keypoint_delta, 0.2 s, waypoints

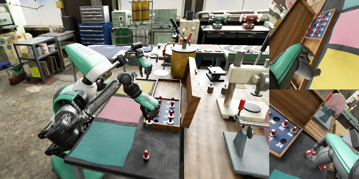R 53 478 615, 0 100 0, 98 0 -21, 3, tips 15 33 124, 16 56 126, 6 45 63, -11 42 56, -22 42 51. L 53 495 1110, -1 100 -1, -59 0 81, 25, tips 15 -19 125, 15 -75 125, 7 -44 74, -10 -40 66, -21 -39 59. Base. Camera 606, -2 47 88, 100 3 0

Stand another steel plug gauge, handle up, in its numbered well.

R526501535508499499499499501t502517494i503482493m500500500r500500500l500500500 L500500500497500504503500497t500501500i500500500m500500500r500500500l501500499 B500500500
